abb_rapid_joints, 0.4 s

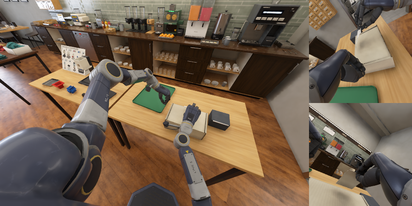R joints -47 14 12 85 -93 -40 89, 593 -6 199, 86 -4 -50, 50 -10 86, 0, tips 15 39 123, 21 49 125, 5 51 124, -12 46 121, -28 49 109. L joints 21 95 -142 37 5 65 88, 625 170 148, -6 -11 -99, -25 96 -9, 0, tips 15 -41 124, 21 -51 126, 4 -50 125, -12 -51 122, -28 -53 109. Torso joints 617. Base. Camera 109 33 680, 65 27 -71, 39 -92 0
T_ROB_R: MoveAbsJ [-47.3,13.7,12.3,85.2,-93.3,-40.0,88.6], vmax, fine, tool0;
T_ROB_R: g_MoveTo 0.0;
T_ROB_R: Set_thumb [15.3,38.9,123.2];
T_ROB_R: Set_index [21.4,48.8,125.2];
T_ROB_R: Set_middle [4.5,51.3,123.8];
T_ROB_R: Set_ring [-12.4,45.7,120.9];
T_ROB_R: Set_little [-27.5,48.7,108.7];
T_ROB_L: MoveAbsJ [21.3,94.8,-142.2,36.8,5.0,65.2,88.2], vmax, fine, tool0;
T_ROB_L: g_MoveTo 0.0;
T_ROB_L: Set_thumb [14.6,-41.0,124.0];
T_ROB_L: Set_index [21.2,-50.9,125.6];
T_ROB_L: Set_middle [4.4,-49.8,125.4];
T_ROB_L: Set_ring [-12.3,-51.4,121.9];
T_ROB_L: Set_little [-27.6,-52.6,108.8];
Set_torso [617.1];
Set_base [0.0,0.0,0.0];

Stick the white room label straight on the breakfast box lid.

T_ROB_R: MoveAbsJ [-46.0,11.0,11.1,82.2,-98.8,-38.9,98.7], vmax, fine, tool0;
T_ROB_R: Set_thumb [16.9,48.1,120.1];
T_ROB_R: Set_index [19.5,39.3,121.3];
T_ROB_R: Set_middle [4.7,47.6,121.6];
T_ROB_R: Set_ring [-11.6,45.3,121.0];
T_ROB_R: Set_little [-27.5,48.7,108.8];
T_ROB_L: g_MoveTo 0.3;
T_ROB_L: Set_thumb [15.6,-44.2,123.0];
T_ROB_L: Set_index [20.9,-48.0,124.5];
T_ROB_L: Set_middle [4.5,-48.5,124.6];
T_ROB_L: Set_little [-27.7,-52.5,108.8];
